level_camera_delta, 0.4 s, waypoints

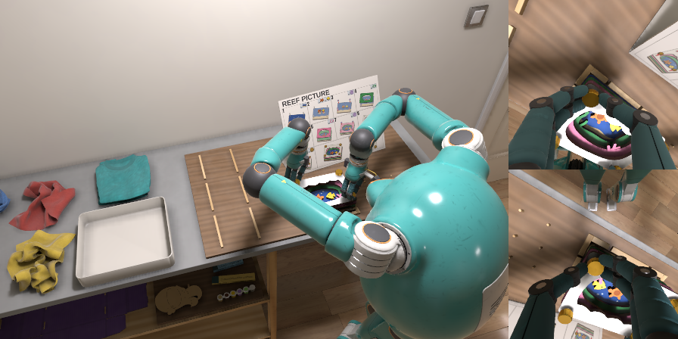R 300 1074 953, 1 100 -2, -69 -1 -72, 15, tips 0 -16 145, 12 16 146, -12 17 147. L 113 1074 1021, 0 100 0, 63 0 77, 14, tips 0 15 145, 12 -15 146, -12 -17 146. Base. Camera 1174, -3 71 71, 100 4 0

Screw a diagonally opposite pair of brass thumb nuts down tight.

R500500498501609498485t500524487i500481492m500478491 L502500498500608501486t500481491i500513495m500517494 B500500500
